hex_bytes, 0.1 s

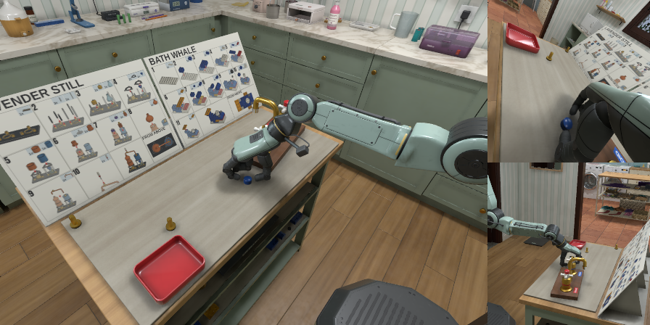R 30 546 564, -4 100 0, -100 -4 -3, 24, tips 23 26 130, 23 85 131, 8 52 82, -13 49 72. Base. Camera 561, 2 65 76, 100 -4 0

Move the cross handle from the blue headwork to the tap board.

7F880A7457FD8017E5CC580280C801800800800800801817800803812800800800
